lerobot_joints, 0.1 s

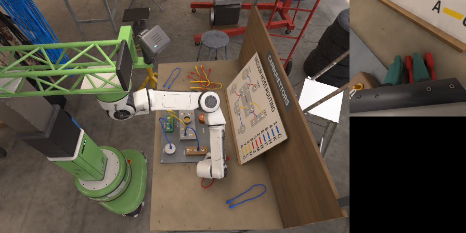R joints -13 81 130 93 -47 -93 30, 785 -44 21, 48 61 -64, 79 -61 0, 26. Torso joints 483. Base. Camera 592 -495 1125, -5 55 -84, 100 0 -7
{"j1.pos": -12.6, "j2.pos": 81.2, "j3.pos": 130.1, "j4.pos": 92.6, "j5.pos": -46.6, "j6.pos": -93.5, "j7.pos": 29.8, "grip.pos": 28, "t1.pos": 482.9, "forward.pos": 0.0, "left.pos": 0.0, "turn_left.pos": 0.0}

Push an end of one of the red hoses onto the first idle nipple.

{"j1.pos": -12.5, "j2.pos": 80.8, "j3.pos": 130.2, "j4.pos": 92.1, "j5.pos": -46.4, "j6.pos": -93.3, "j7.pos": 29.9, "grip.pos": 28, "t1.pos": 482.9, "forward.pos": 0.1, "left.pos": 0.0, "turn_left.pos": 0.0}
